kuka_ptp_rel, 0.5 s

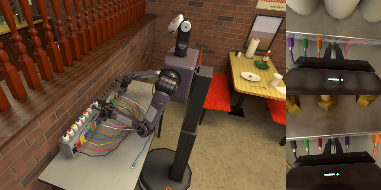R joints 21 28 -30 75 -37 -51 63, 589 -226 842, 42 1 -91, 3 -100 0, 13. L joints 12 15 -22 81 -15 -61 41, 575 172 843, 44 1 -90, 3 -100 0, 13. Torso joints 861. Base. Camera -48 1010 1878, 24 -76 -60, -94 -34 5

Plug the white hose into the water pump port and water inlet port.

R: PTP_REL {A1 0.16, A2 -0.10, A3 0.03, A4 -0.29, A5 -0.08, A6 0.03, A7 -0.07}
R: GRIP(27.2)
L: PTP_REL {A1 0.17, A2 -0.11, A3 0.11, A4 -0.23, A5 -0.13, A6 -0.04, A7 -0.04}
L: GRIP(28.5)
SET_base({forward -0.7, left 0.0, turn_left -0.02})
